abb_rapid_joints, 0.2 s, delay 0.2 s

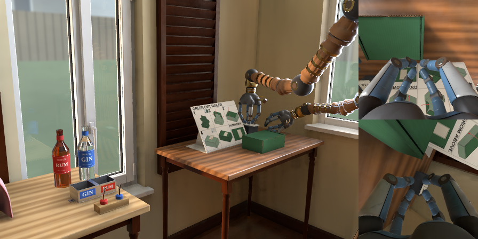R joints -10 8 27 72 49 -38 -34, 798 -277 95, 81 27 -51, 58 -36 73, 38, tips 0 -29 179, 29 0 178, 0 29 179, -28 0 179. L joints -21 34 4 64 -3 -96 -30, 756 15 180, 3 0 -100, -68 73 -2, 20, tips 0 19 179, 19 0 179, 0 -20 179, -19 0 179. Torso joints 617. Base. Camera -478 1715 623, 72 -66 -21, -67 -74 1
T_ROB_R: MoveAbsJ [-9.9,8.1,27.4,72.4,49.2,-38.5,-34.0], vmax, fine, tool0;
T_ROB_R: g_MoveTo 38.1;
T_ROB_R: Set_thumb [0.0,-28.8,179.1];
T_ROB_R: Set_index [28.6,-0.5,178.4];
T_ROB_R: Set_middle [0.3,28.9,178.7];
T_ROB_R: Set_ring [-28.4,-0.4,179.0];
T_ROB_L: MoveAbsJ [-20.8,34.2,3.5,64.0,-2.6,-96.3,-29.6], vmax, fine, tool0;
T_ROB_L: g_MoveTo 19.6;
T_ROB_L: Set_thumb [0.0,19.4,178.7];
T_ROB_L: Set_index [19.3,0.0,178.7];
T_ROB_L: Set_middle [0.0,-19.8,179.0];
T_ROB_L: Set_ring [-19.3,0.1,178.9];
Set_torso [617.0];
Set_base [0.0,0.0,0.0];

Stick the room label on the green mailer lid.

T_ROB_R: MoveAbsJ [-15.1,13.3,33.1,62.7,51.2,-23.0,-26.8], vmax, fine, tool0;
T_ROB_R: g_MoveTo 38.0;
T_ROB_R: Set_thumb [0.0,-28.7,179.1];
T_ROB_R: Set_index [28.5,-0.5,178.4];
T_ROB_R: Set_middle [0.3,29.3,178.7];
T_ROB_R: Set_ring [-28.3,-0.4,179.0];
T_ROB_L: MoveAbsJ [-20.8,34.2,3.6,64.0,-2.5,-96.3,-29.6], vmax, fine, tool0;
T_ROB_L: g_MoveTo 19.2;
T_ROB_L: Set_thumb [0.0,19.2,178.9];
T_ROB_L: Set_index [19.8,0.0,178.9];
T_ROB_L: Set_middle [0.0,-20.1,178.4];
T_ROB_L: Set_ring [-19.0,0.4,178.3];
Set_base [0.2,-0.1,0.0];
